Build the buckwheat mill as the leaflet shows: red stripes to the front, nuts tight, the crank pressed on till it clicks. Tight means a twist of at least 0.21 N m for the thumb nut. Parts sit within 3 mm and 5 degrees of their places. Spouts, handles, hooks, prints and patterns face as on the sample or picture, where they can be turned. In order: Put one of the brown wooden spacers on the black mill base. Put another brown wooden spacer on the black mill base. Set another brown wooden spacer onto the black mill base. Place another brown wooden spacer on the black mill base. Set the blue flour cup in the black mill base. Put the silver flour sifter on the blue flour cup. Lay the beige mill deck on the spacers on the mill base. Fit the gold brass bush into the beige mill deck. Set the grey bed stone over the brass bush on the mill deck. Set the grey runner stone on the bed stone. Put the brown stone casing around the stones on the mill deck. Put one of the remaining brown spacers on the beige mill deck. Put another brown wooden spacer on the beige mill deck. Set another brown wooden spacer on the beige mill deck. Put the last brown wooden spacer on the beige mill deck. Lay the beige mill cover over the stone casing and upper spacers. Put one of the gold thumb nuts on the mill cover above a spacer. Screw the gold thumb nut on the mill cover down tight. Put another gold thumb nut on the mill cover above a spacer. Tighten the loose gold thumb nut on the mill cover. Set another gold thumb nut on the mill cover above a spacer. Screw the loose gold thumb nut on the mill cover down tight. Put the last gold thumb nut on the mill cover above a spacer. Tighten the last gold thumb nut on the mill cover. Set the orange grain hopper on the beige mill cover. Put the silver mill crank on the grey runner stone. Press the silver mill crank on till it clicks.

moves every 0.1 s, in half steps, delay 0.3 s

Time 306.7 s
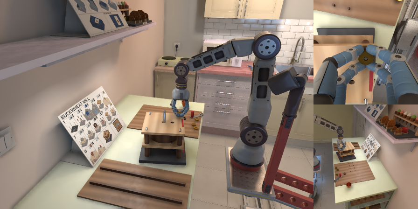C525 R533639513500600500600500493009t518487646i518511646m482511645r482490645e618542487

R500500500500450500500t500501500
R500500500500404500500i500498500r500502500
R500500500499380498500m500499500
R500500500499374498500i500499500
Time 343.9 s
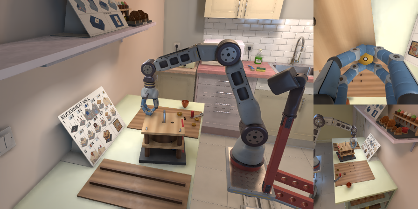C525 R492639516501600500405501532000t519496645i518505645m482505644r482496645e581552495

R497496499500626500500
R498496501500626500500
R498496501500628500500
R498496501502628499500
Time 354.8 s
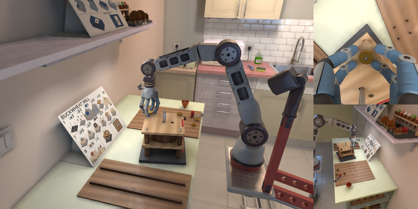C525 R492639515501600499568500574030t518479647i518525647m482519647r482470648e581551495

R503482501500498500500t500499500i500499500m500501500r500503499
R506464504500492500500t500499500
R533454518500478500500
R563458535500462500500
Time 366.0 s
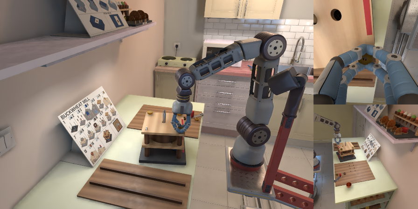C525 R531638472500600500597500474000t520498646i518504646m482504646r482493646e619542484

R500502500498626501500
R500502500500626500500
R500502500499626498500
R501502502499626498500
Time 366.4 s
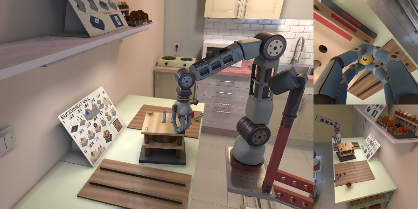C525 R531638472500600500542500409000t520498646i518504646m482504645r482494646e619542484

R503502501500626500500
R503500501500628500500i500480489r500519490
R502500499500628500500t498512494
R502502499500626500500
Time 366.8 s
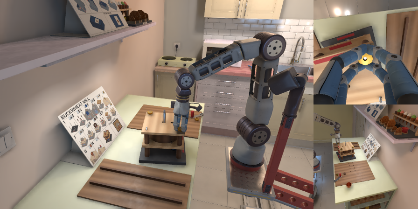C525 R531638472500600500457500410000t520498646i518504646m482504645r482494646e619542484

R502500499500626500500
R504500498500626500500t498510494i500482490m500484491r500517491
R504500498500626500500
R502500499500626500500
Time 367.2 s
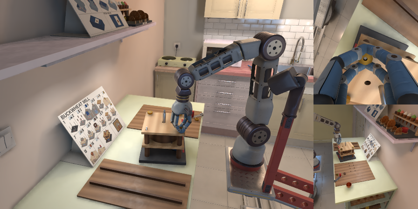C525 R531639472500600500403500477000t520498646i518504646m482504646r482494646e619542484

R502500499500626500500t499511494i500480489m500482490r500518491
R502500499500626500500
R502500499500626500500
R501500497498626501500
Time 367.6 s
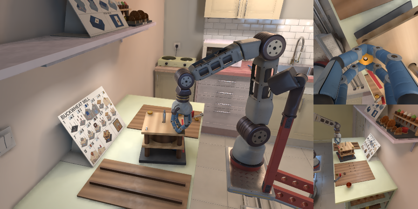C525 R531639472500600500421500561000t520499645i518504646m482505646r482494646e619542484

R501500497500626500500
R501500497500626500500t498511494
R501500497500626500500i500480489r500517491
R501500497500628500500t498505497i500488493m500489494r500510494
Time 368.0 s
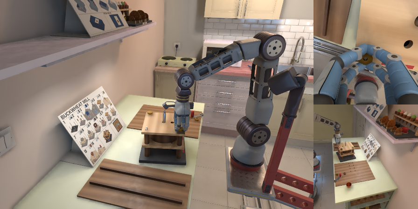C525 R531639472500600500497500600000t520499645i518504646m482504646r482495646e619542484

R501500497500620500500t499493500i500502498m500503499r500498499
R501500497500578500500t499485501i500512500m500512501r500489501
Rt498485501i500514501m500513501r500488501
Rt498487501i500514501m500513501r500488501
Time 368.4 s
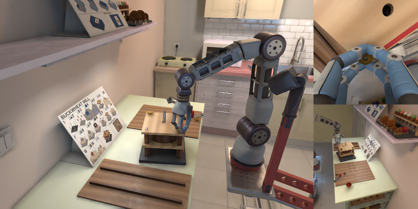C525 R531639472500600500576500565000t520498645i518504646m482504646r482494646e619542484

Rt499496501i500509501m500506501r500495501
R498500501500492500500i500502500m500501500r500499500
R497502499500450500500t500502500i500499500r500501500
R497502499500404500500i500498500
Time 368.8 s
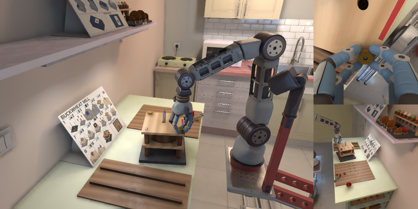C525 R531639472500600500593500536019t519482646i518517646m482517646r482483646e619542484

R497502499500378500500i500498500m500499500
R498500501500374500500
R500500500500374500500
R500500500500374500500
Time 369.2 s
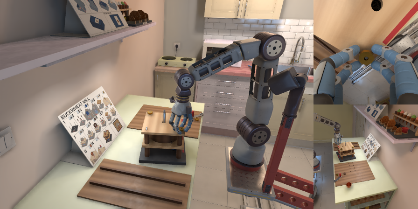C525 R531639471500600500577500564021t518482647i518519647m482518646r482482647e618542484

R500500500500372500500
R500500500500372500500
R500500500500372500500
R500500500500374500500
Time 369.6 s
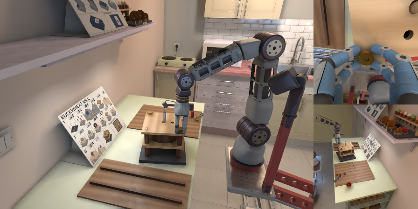C525 R531639471500600500498500600020t518482646i518518647m482518646r482482647e618542484

R500500500500374500500
R500500500500372500500
R500500500499372498500
R500500500499372498500
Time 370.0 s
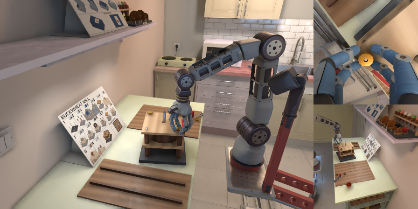C525 R531639471500600500421500561019t518482646i518517647m482518646r482482647e618542484

R500500500500374500500
R500500500500374500500
R500500500500372500500
R500500500500372500500
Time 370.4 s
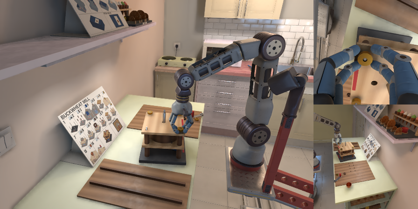C525 R531639471500600500403500476019t518482646i518517647m482518646r482482647e618542484

R500500500500372500500
R500500500500374500500
R500500500500374500500
R500500500500372500500
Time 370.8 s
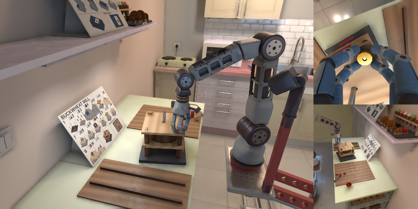C525 R531639471500600500458500409019t518482646i518517647m482517646r482482647e618542484

R500500500500372500500
R500500500500372500500t500501500i500498500m500499500r500502500
R500500500500374500500t500505500i500495500m500496500r500505500
R500500500500382500500m500496500
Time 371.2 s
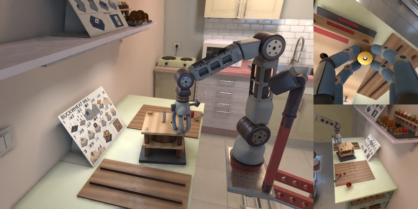C525 R531639471501600500544500410019t518482646i518517647m482517646r482482647e618542484

R500500500500422500500t500505500i500495500m500495500r500505500
Rt500505500i500495500m500495500r500505500
R500500500501494502500t500505500i500499500m500495500r500505500
Rt500499500m500495500r500505500
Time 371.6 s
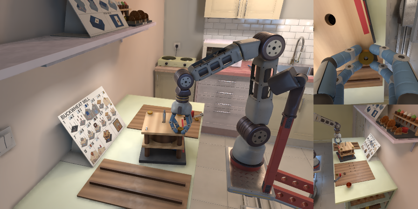C525 R531639471501600500597499477012t518486646i518514647m482515646r482486647e618542484

Ri500500499m500499500r500505500
R500502500500508500500t500503499i500496499m500498499r500502499
R500500500500550500500t500509497i500489496m500492496r500507496
R500500500500596500500t500513495i500484493m500485493r500512493
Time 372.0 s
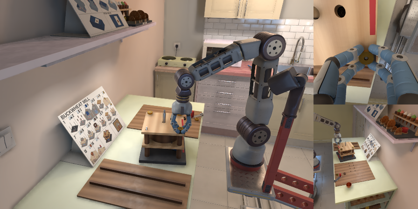C525 R531639472500600500600500491009t518489647i518513647m482510647r482491647e619542484

R500500500500622500500m500487494
R500500500498626501500i500486494m500488495r500513494
R502498499498628501500t500513494i500484493m500487494r500514493
R501498497500628500500t500514494i500482492m500485493r500516492
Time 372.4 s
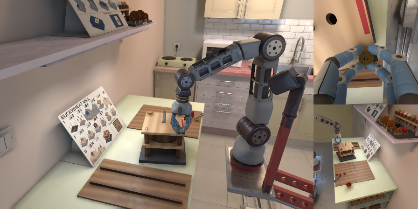C525 R531639472500600501591500459006t518490647i518511646m482507645r482494646e618542484

R501498497500628500500t500515493m500485492r500517491
R499498498498628501500t499511495i500484492
R500498500498628501500t499510495
R500498500500626500500
